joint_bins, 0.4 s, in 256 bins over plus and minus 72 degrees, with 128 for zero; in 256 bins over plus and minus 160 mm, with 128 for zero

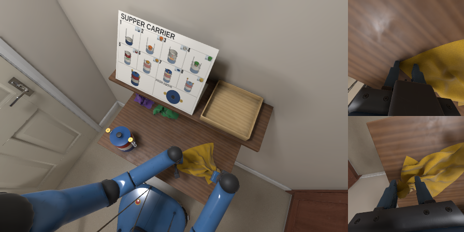R joints 4 -2 107 1 -97 -4, 450 -240 112, 14 0 -99, 0 100 0, 41. L joints -31 10 76 0 -86 57, 433 6 15, -1 1 -100, 45 -89 -1, 31. Torso joints 786. Base. Camera 293 -51 1037, 36 17 -92, 47 -88 2

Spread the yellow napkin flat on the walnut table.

128 128 128 128 128 128 111 128 128 128 128 128 128 80 128 128 128 128
